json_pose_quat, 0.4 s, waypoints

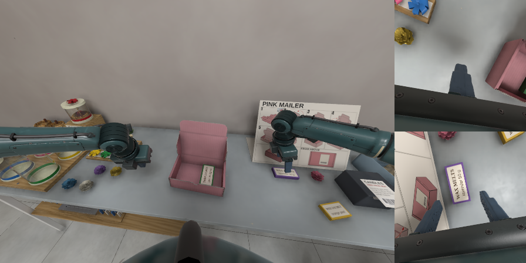R 457 -378 88, -5 -35 -94, -99 16 0, 72. L 449 195 114, 34 0 -94, 0 -100 0, 0. Base. Camera 116 -4 526, 79 -3 -61, -4 -100 0
{"right": {"position": [0.457, -0.378, 0.088], "rotation": [0.135, 0.639, -0.748, 0.116], "gripper": 0.072}, "left": {"position": [0.449, 0.195, 0.114], "rotation": [0.001, -0.985, -0.001, -0.174], "gripper": 0.000}, "base": [0.000, 0.000, 0.000]}

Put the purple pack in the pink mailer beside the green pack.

{"right": {"position": [0.457, -0.410, 0.035], "rotation": [0.138, 0.640, -0.747, 0.113], "gripper": 0.066}}
